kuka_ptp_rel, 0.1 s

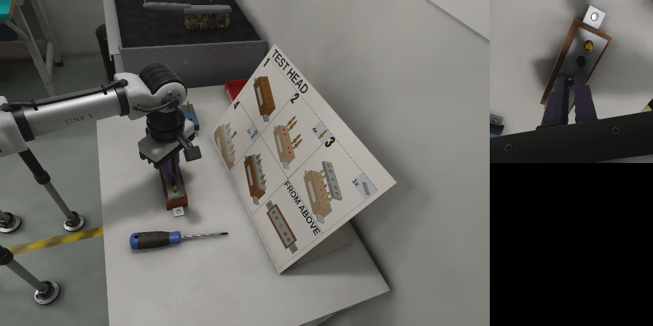R joints 75 100 -91 108 99 -86 -109, 689 -164 68, 0 -1 -100, -60 -80 0, 9. Torso joints 616. Camera 764 -583 617, 13 63 -77, 99 -5 13

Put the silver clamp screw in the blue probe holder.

PTP_REL {A1 -0.06, A2 1.26, A3 1.04, A4 -0.61, A5 1.86, A6 -0.84, A7 -1.87}
GRIP(0.0)
